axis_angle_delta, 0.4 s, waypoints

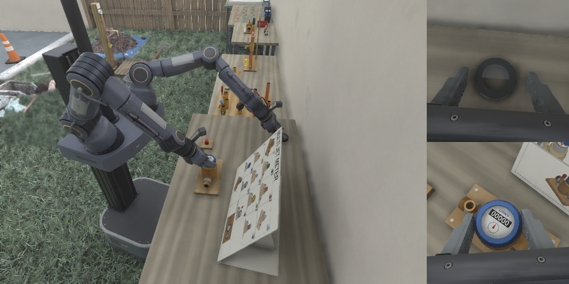R 517 -66 952, 37 52 -77, 82 -58 0, 58. L 755 303 884, 66 18 -73, 26 -97 0, 74. Base. Camera 812 -722 1673, -29 70 -66, 93 37 -1

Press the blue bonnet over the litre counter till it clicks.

right position: 0.0 0.0 -0.5; rotation: -0.81 0.59 -0.05 1.3; gripper: 4.6
left position: 0.1 0.0 0.0
base: 0.0 0.0 0.0
